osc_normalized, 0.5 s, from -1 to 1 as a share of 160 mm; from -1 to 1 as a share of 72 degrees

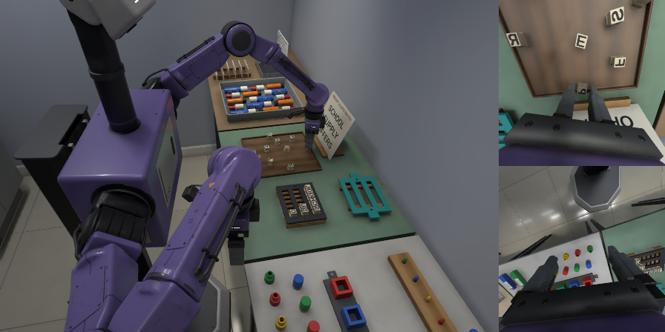R 298 -199 236, 0 0 -100, 0 100 0, 94. L 577 359 49, 0 -1 -100, 15 99 -1, 27. Base. Camera 307 -588 819, 3 73 -69, 100 -3 1

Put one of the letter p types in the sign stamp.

[0.000, 0.000, 0.000, 0.000, 0.000, 0.000, -1.00, 0.000, 0.003, -0.093, -0.001, 0.001, 0.007, 0.72, 0.000, 0.000, 0.000]
